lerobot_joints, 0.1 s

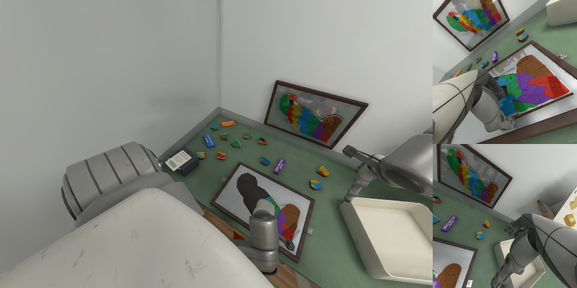R joints 79 41 -64 113 -127 93 -97, 561 -25 305, 0 0 -100, 100 0 0, 104, tips 9 -10 133, 25 112 135, 7 113 135, -11 113 131. L joints -8 8 -51 119 -36 -95 66, 390 102 32, 0 0 -100, -91 -42 0, 30, tips 13 -16 134, 16 -78 136, 7 -48 69, -11 -46 62. Torso joints 821. Base. Head 50 47. Camera 106 61 719, 44 52 -73, 77 -64 0
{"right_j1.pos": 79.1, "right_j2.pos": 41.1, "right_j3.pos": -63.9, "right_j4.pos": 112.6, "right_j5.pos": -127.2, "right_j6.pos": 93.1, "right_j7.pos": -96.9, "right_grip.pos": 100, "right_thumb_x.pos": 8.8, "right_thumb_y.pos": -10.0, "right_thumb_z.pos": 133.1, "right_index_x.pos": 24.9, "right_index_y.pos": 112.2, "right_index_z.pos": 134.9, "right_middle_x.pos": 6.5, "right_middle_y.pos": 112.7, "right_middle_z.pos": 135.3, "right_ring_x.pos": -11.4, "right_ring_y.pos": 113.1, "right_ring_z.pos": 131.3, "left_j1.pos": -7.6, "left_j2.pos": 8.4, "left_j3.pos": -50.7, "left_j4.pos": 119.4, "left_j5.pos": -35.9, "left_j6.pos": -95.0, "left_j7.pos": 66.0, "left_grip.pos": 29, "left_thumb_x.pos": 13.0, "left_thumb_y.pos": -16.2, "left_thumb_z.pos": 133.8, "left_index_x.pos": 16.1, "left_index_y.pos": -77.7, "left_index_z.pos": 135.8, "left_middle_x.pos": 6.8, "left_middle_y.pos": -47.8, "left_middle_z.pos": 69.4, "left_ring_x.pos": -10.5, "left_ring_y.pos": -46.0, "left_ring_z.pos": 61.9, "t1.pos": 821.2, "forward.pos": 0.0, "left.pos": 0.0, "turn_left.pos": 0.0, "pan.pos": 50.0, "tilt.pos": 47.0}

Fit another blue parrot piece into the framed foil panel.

{"right_j1.pos": 79.1, "right_j2.pos": 41.1, "right_j3.pos": -63.9, "right_j4.pos": 112.5, "right_j5.pos": -127.2, "right_j6.pos": 93.0, "right_j7.pos": -96.9, "right_grip.pos": 100, "right_thumb_x.pos": 8.8, "right_thumb_y.pos": -9.9, "right_thumb_z.pos": 133.1, "right_index_x.pos": 24.9, "right_index_y.pos": 112.2, "right_index_z.pos": 134.9, "right_middle_x.pos": 6.5, "right_middle_y.pos": 112.7, "right_middle_z.pos": 135.4, "right_ring_x.pos": -11.4, "right_ring_y.pos": 113.0, "right_ring_z.pos": 131.4, "left_j1.pos": -7.8, "left_j2.pos": 8.4, "left_j3.pos": -50.7, "left_j4.pos": 119.0, "left_j5.pos": -36.0, "left_j6.pos": -94.5, "left_j7.pos": 66.3, "left_grip.pos": 15, "left_thumb_x.pos": 13.0, "left_thumb_y.pos": -18.2, "left_thumb_z.pos": 133.8, "left_index_x.pos": 16.1, "left_index_y.pos": -75.7, "left_index_z.pos": 135.8, "left_middle_x.pos": 6.8, "left_middle_y.pos": -47.8, "left_middle_z.pos": 69.3, "left_ring_x.pos": -10.5, "left_ring_y.pos": -46.1, "left_ring_z.pos": 62.0, "t1.pos": 821.2, "forward.pos": 0.0, "left.pos": -0.1, "turn_left.pos": 0.0, "pan.pos": 49.9, "tilt.pos": 47.0}
